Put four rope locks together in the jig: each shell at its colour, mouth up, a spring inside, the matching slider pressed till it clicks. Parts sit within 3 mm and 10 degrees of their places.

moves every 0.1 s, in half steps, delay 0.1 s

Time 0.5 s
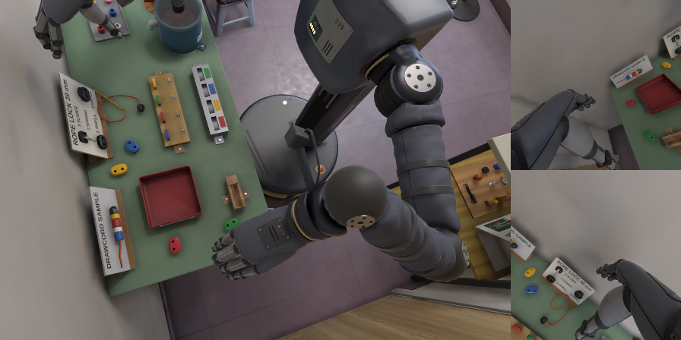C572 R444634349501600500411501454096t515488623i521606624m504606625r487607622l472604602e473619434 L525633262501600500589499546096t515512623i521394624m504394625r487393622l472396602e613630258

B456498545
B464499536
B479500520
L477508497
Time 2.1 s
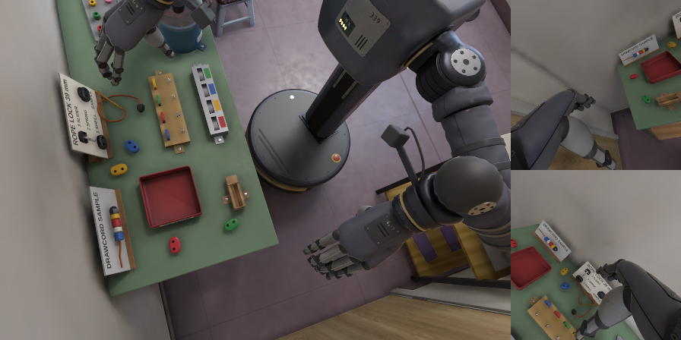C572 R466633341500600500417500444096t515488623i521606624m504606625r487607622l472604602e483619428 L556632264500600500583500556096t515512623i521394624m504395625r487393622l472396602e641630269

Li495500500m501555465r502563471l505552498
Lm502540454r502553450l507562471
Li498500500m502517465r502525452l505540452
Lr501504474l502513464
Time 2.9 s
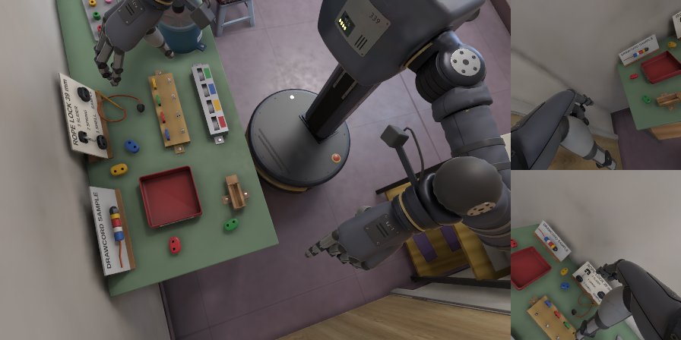C572 R466633341500600500417500444096t515488623i521606624m504606625r487607622l472604602e483619428 L556632263500600500583500556072t515512623i515394624m506457575r490460567l478461560e641630269

Ri496500500m500453485r500462496l502480507
Ri495500500m501445465r502437471l505448498
Rm502459453r502448450l507438471
Ri498500500m502483465r502475452l505460452
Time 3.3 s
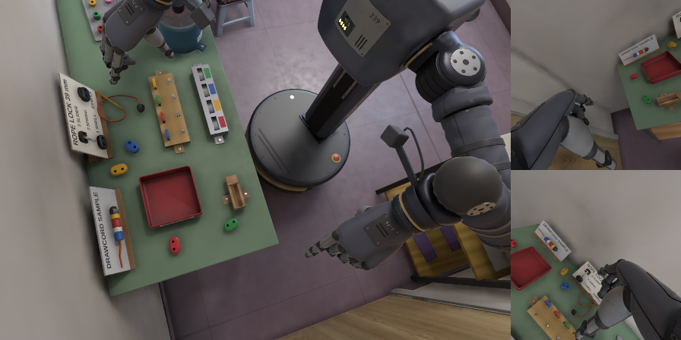C572 R466633341500600500417500444076t515488623i517605624m505553600r488552605l475564607e483619428 L556632263500600500583500556072t515512623i515394624m506457575r490460566l478461560e641630269

Rr501496474l502487464
Rl500500483
Rl500501496
R504504500497504495500t500508501i500492501r500500498l500501497 L494506501500506500500t500492502i500508502
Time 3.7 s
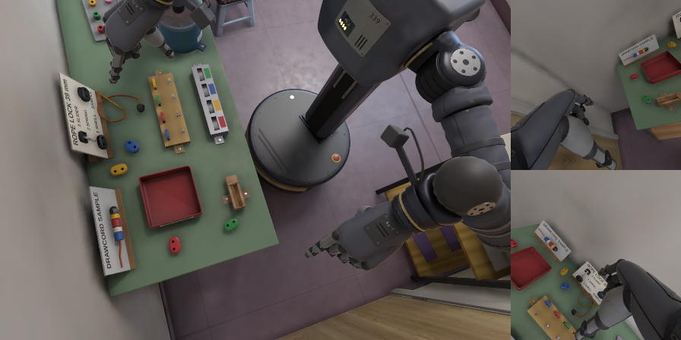C572 R466633341500600500417500444072t515488623i515605624m506543575r490540567l478538562e483619428 L556632263500600500583500556072t515512623i515394624m506457575r490460566l478461560e641630269

R512512500493510488500t500512501i500489501 L486518504500516500500t500488502i500511502
R517518501489514481500t500513501i500488501r500500499 L476532507500524500500t500488501i500512501
R520522502487516478500t500513500i500487500 L467540508500532500500t500489500i500511500
R522524501487516475500t500513500i500486500 L464544510500536500500t500491499i500510499
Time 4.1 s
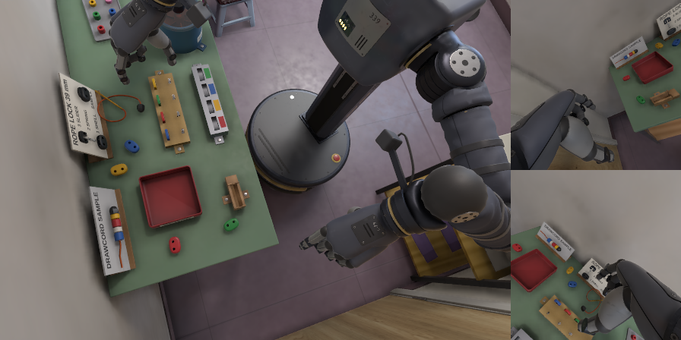C572 R469636341510599493413506451052t515501624i515593625m506543575r490540566l478539560e483622429 L552637264500600500590500544052t515500625i515408626m506457575r490460566l478461560e641632269

R523524500487518475500t500513500i500488500 L464546510500538500500t500490500i500511500
R523524500486518476500t500512500i500487500 L464546510501538502500t500489500i500512500
R522524501486518476500t500510500i500488500 L463546508501538502500t500489500i500510500
R523524503486518476500t500509500i500494500 L464544510500538500500t500491500i500505500
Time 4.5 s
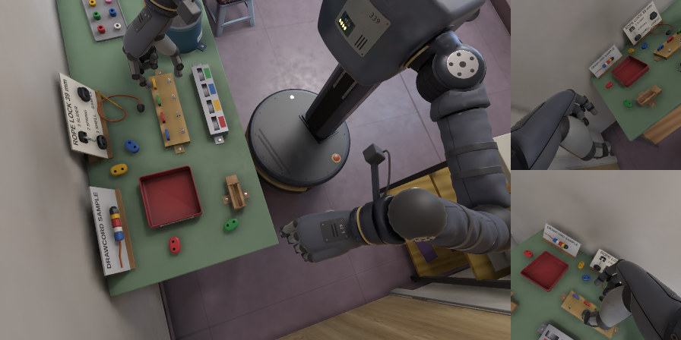C572 R474641341527594480409517462028t515516624i515575625m506543575r490540566l478539560e482628432 L544647267500600500599500516033t515487625i515422626m506457575r490460566l478461560e638636268

R524524502487518475500t500507500i500496500 L464546510500536500500t500499500i500504500l501500499
R522524501487518475500t500502499i500494499m500500499 L464546510498536501500t501486497i502518496m500500497r500499498l501500498
R523524500486516476500t501515496i502480495m500500497r500501498l501500498 L464546510499538503500t500499500i500503500m500500499r500499500l501500500
R524526502486516476500t500504499i500496499m500501500r500501500l501500500 L464546510500538500500i499496500r500500501
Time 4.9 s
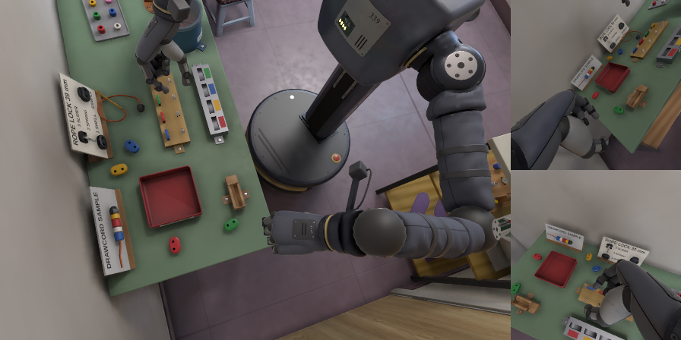C572 R480646340540585466409531472016t515524624i516567625m506543574r490540566l478539560e482635435 L536657269500600500599500487015t516476624i517435624m506457573r490460565l479461559e632641268

R524526502486518476500t501514497i501490497m500500498r500500498l501500498 L463546508500538500500t499505501i498491502l500500501
R524524502486518476500t499494502i498510503m500500502r500500501l500500501 L464546510500538500500
R524526502487518475500 L464544510500536500500
R524526502487518475500 L466544509500536500500
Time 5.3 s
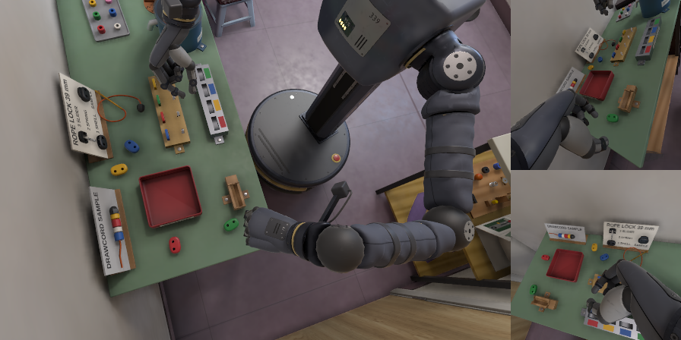C572 R486651340548572451413545480006t515531623i516562624m507543574r490540565l479539559e482643440 L528668271500600500591500459023t515480624i515427626m506457574r490460566l479461560e623646269

R524526502486516476500 L466546509500538500500
R524526502486516476500 L466548509498538501500
R524526502486518476500i500501500 L466548509498538501500e444508512
R526526501486518476500 L467548508500538500500
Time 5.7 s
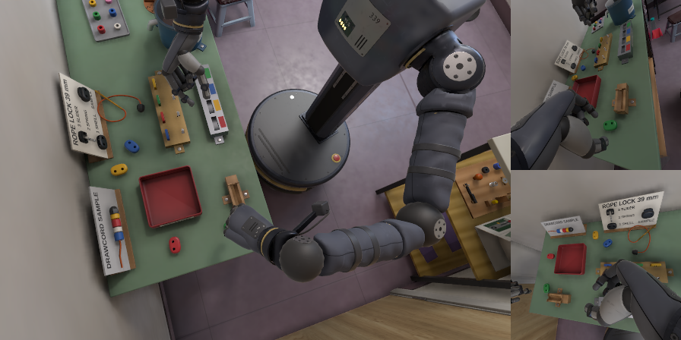C572 R492657340553557437420559486015t515526624i515567626m507543575r490541566l479539560e484651445 L520678273500600500576500434023t515480624i515427626m506457574r490460566l479461560e611651271

R526526501486518476500 L470548509500538500500
R523528500487516478500 L476546507500530500500
R519526500489512481500 L488540503498518501500
R513518502492508486500e513530511 L497528499498510501500
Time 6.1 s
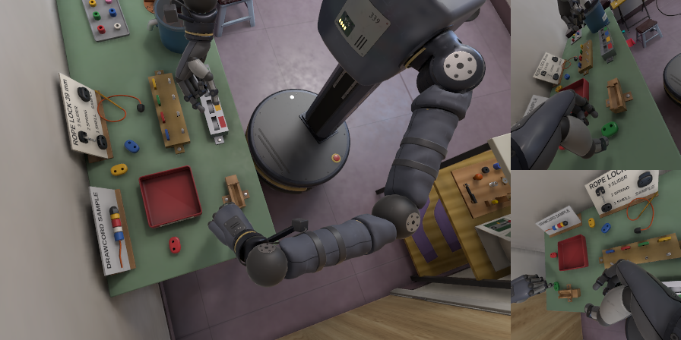C572 R497662339553540425430571489015t515525624i515568626m507543575r490541566l479539560e487659450 L514689274501600501557500418023t515480624i515427626m506457574r490460566l479461560e599653275

L502512499
L500502500
L500500500
R500500500
L500504500
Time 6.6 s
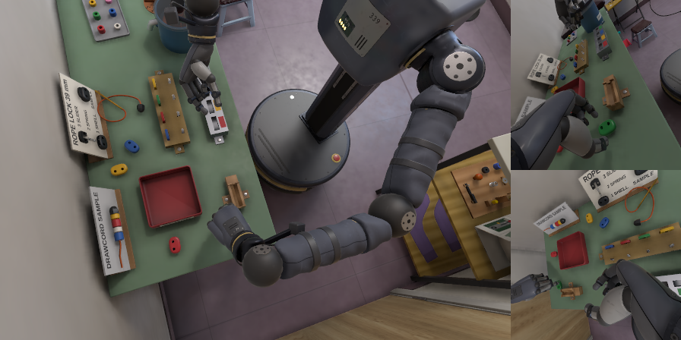C572 R498663339552536423433573488015t515525624i515568626m507543575r490541566l479539560e489663452 L514691274500600500555500416023t515480624i515427626m506457574r490460566l479461560e597654276

L498512501
L497520502500502500500
L498522501
L500520500
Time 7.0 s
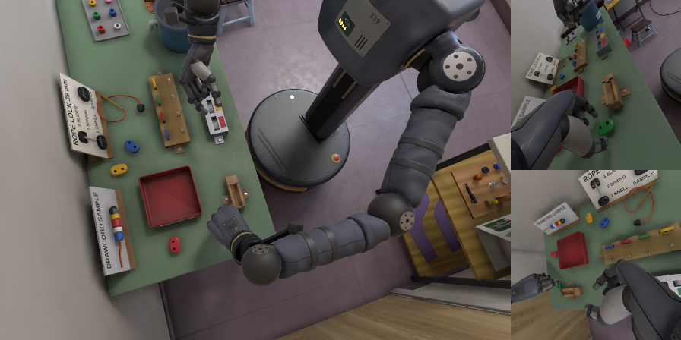C572 R498663339552536423433573489015t515525624i515568626m507543575r490541566l479539560e489663452 L514694274500600500554500416023t515480624i515427626m506457574r490460566l479461560e597655277

L500518500
L500514500
hold
hold
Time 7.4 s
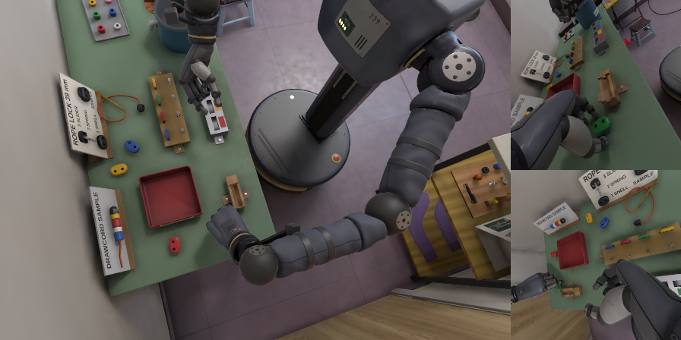C572 R498663339552536423433573488015t515525624i515568626m507543575r490541566l479539560e489663452 L513698274500600500554500416023t515480624i515427626m506457574r490460566l479461560e597656277

Lt500494500i500506500
hold
Lt500494500i500507500
L502504499t500495500i501508500
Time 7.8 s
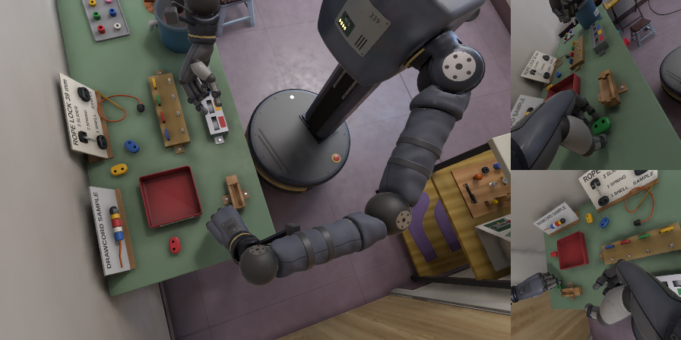C572 R498663339552536423433573488015t515525624i515568626m507543575r490541566l479539560e489663452 L513698275500600500554500416017t515475624i515430626m506457574r490460566l479461560e597657277

Lt500496500i501508499
Lt500496500i501509499
Lt500499500i500505499
Lt500494498i501508498m500500499r500500498l500500498
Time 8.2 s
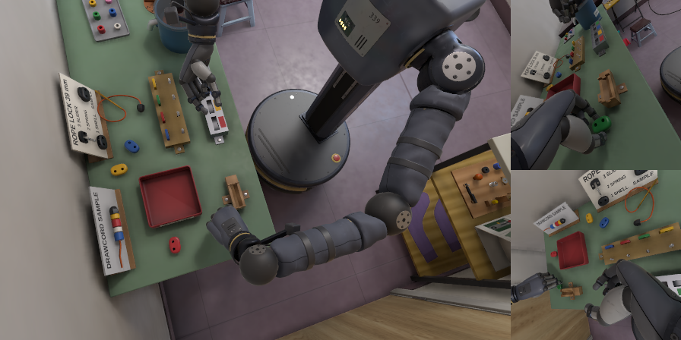C572 R498663339552536423433573488015t515525624i515568626m507543575r490541566l479539560e489663452 L513698275500600500554500416011t515472625i515435626m506457574r490460566l479461560e597657277

Lt500492498i501509498m500500497r500500497l501500497
Lt501491498i502509498r500500497
L502498499i501509498m500500497r500500497l501500497
L502490499m500500497r500500497
L502470499500496504500t501492498m500500497r500500497l500500498
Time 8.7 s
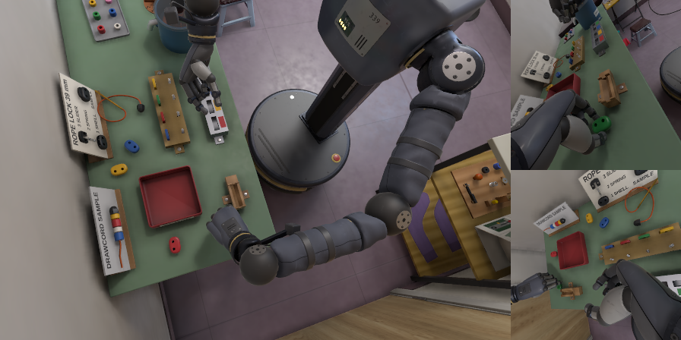C572 R498664339552536423433573488015t515525624i515568626m507543575r490541566l479539560e489663452 L514698275500600500554500416010t515472624i515436626m507457571r490460563l479461557e597657277

L502442499501492509500m500500497r500500497l500500498
L503418501503488512500e529476482
L503402501502486515500m500500497r500499498l500499498
L503394501503486517500
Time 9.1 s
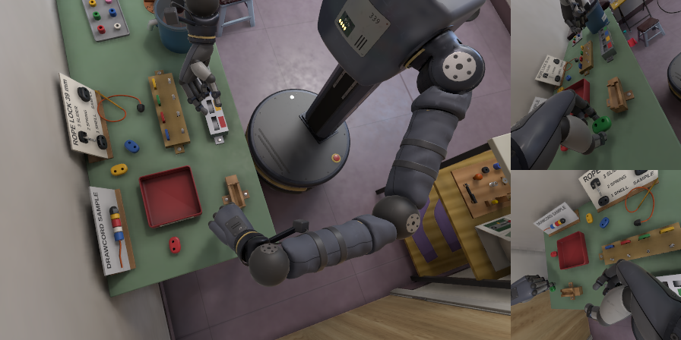C572 R498663339553536423433573488015t515525624i515568626m507543575r490541566l479539560e489663452 L514686274494600501558504419010t515472624i515436626m507457567r490460559l479461554e601653275

L503392501503484517500
L502392499503484517500m500499499r499498499l500499499
L503394501503484517500
L503394505503484517500e520470490
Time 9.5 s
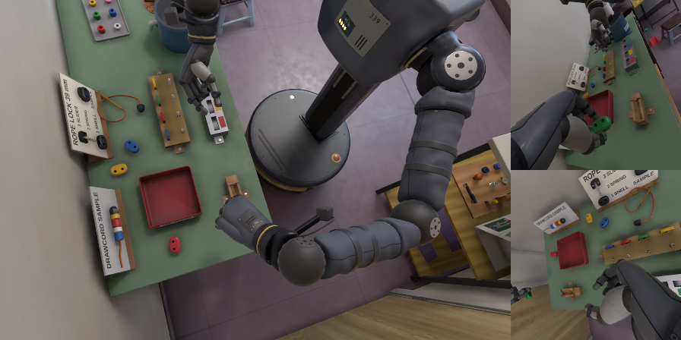C572 R498663339553536423433573488015t515525624i515568626m507543575r490541566l479539560e489663452 L514659274480598501567515428011t515472624i515436626m507456564r490458558l478459552e607646271

L500394512504484519500e515466491
L497404530501484518500
L495418557501484518500
L490442581503484517500
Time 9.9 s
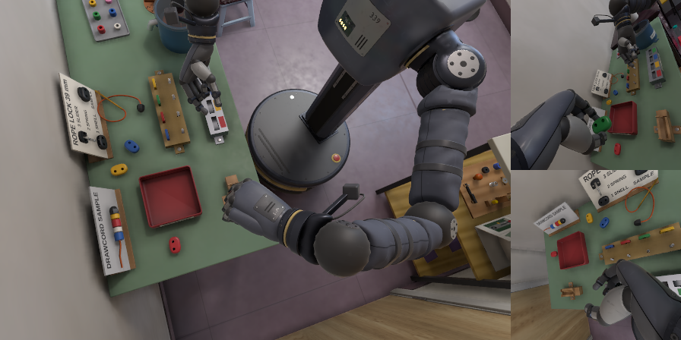C572 R498663339553536423433573488015t515525624i515568626m507543575r490541566l479539560e489663452 L513639278468595500573524436011t515472624i515436626m507456564r490458557l478459552e609641270

L488470596503486517500
L486496604503486517500
L486514604504484519500
L488536596504484519500
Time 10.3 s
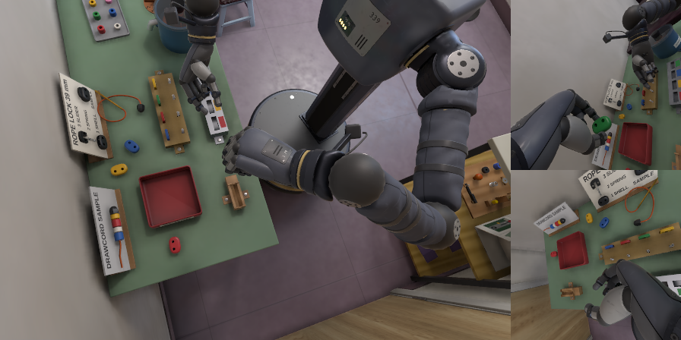C572 R498664339553536423433573488015t515525624i515568626m507543575r490541566l479539560e489663452 L510631298456590497576535445011t515472624i515436626m507456564r490458557l478459552e611642270

L489562583504484519500
L493582565504484519500
L496596544503484517500
L496600533503486517500
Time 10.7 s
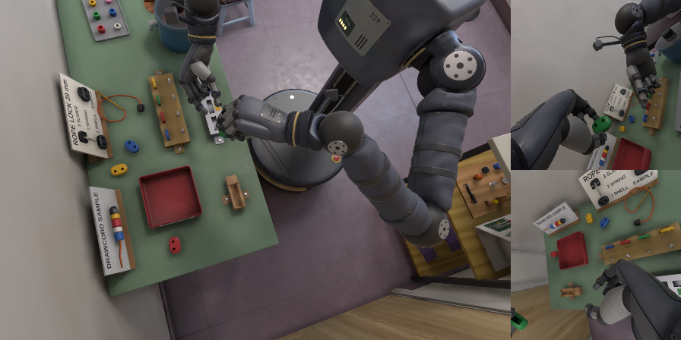C572 R498663339553536423433573488015t515525624i515568626m507543575r490541566l479539560e489663452 L507643316445583493576547456011t515472624i515436626m507456564r490458557l478459552e612652271

L497594530501486518500
L497574525501488513500
L495544522
L495520515499498503500
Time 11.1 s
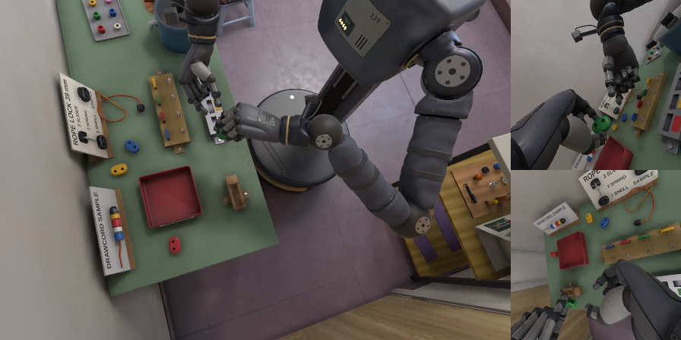C572 R498663339553536423433573489015t515525624i515568626m507543575r490541566l479539560e489663452 L506663323436576488574557464011t515472624i515436626m507456564r490458557l478459552e617669278

hold
hold
hold
hold
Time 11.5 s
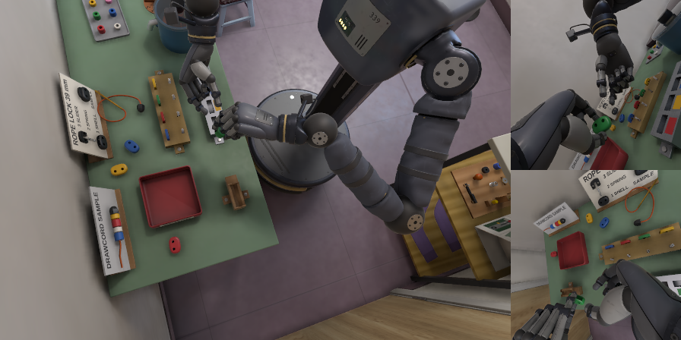C572 R498663339552536423433573488015t515525624i515568626m507543575r490541566l479539560e489663452 L506666325435575488574558465011t515472624i515436626m507456564r490458557l478459552e616672280

R504502488i500499500
R508504474501502502500t501505499i501494499m500500499l500500499
R515506463t500502500i500498500l501500500
R519510458t501505499i501495499l500500499
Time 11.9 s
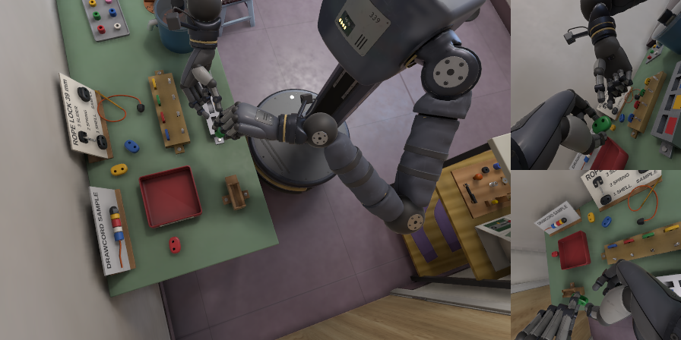C572 R499664335552537423432573489011t515528624i516565625m507543574r490541566l478539559e488663449 L506666325436575488574557465011t515472624i515436626m507456564r490458557l478459552e616672280

R518510464t500499500i499502500l500500501
R515508475
R509504488t500498501
hold
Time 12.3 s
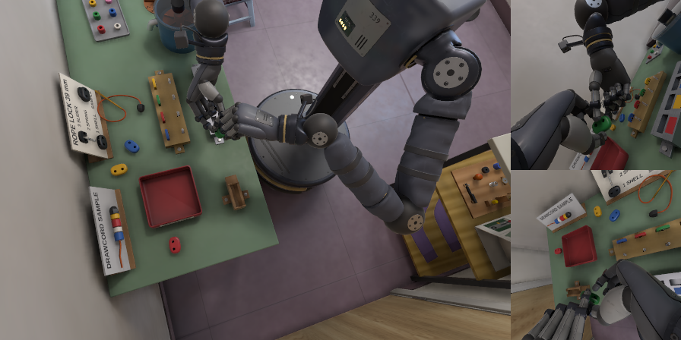C572 R503666328552537423432573489012t515528624i515566625m507543574r490541566l478539560e489665441 L506666325436575488574557465011t515472624i515436626m507456564r490458557l478459552e616672280

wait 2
Rt500505500i500497500l500500499
Rt500506500i500496500
Rt500506500
Rt500505500i501496500
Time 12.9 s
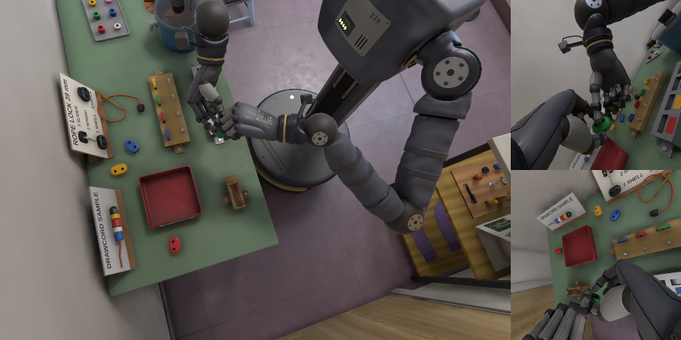C572 R503666328552537423432573489006t515532625i515563625m507543574r490541566l478539559e489665441 L506666325436575488574557465011t515472624i515436626m507456564r490458557l478459552e616672280

Rt500505500i501496500l501500500
Rt500500499i500496501
Ri500498500
Rt500506498i500497498
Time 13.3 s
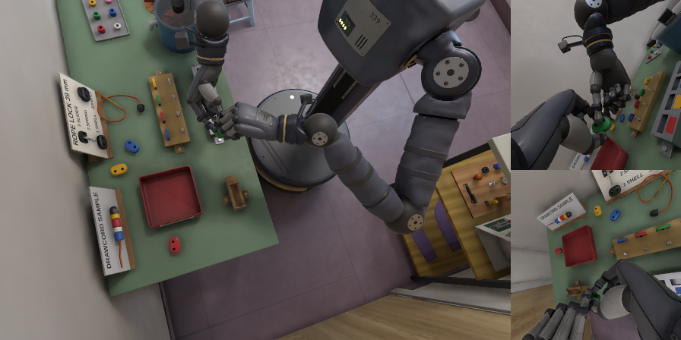C572 R503666328552537423432573489003t515533625i516560626m507543574r490541566l479539559e489665441 L506666325436575488574557465011t515472624i515436626m507456564r490458557l478459552e616672280

Rt501511497i501493497m500500498r500500498l500500498
Rt501515496i501491496m500500497r500500497
Rt501513497m500500497r500500497l501500497 Lt500494499i501506499
Rt501512497m500500497r500500497 L500500500t500498500i500502500
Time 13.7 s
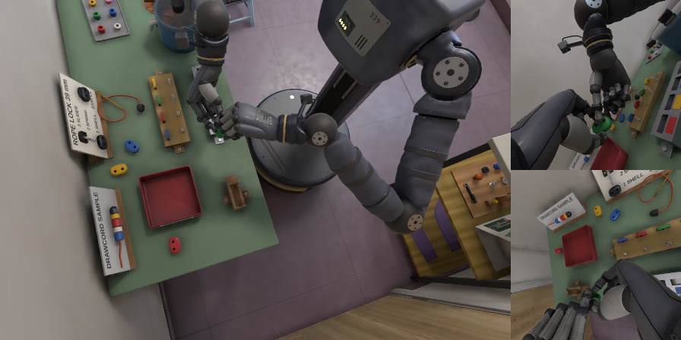C572 R503666328552537423432573489001t515536624i516559625m507544571r490540563l479539557e489665441 L506666325436576488574557465011t515472624i515436626m507456564r490458557l478459552e616672280

Ri502490497m500500497r500500497l501501498 Lt500501500i500499500
R499500503m500500497r500500497l500500498 L500500500500498500500t500502500i500498500
L501498497t500503500i500497500
R501502506t501510497m500500497r500500497l500500498 L503488489t500504500i500496500
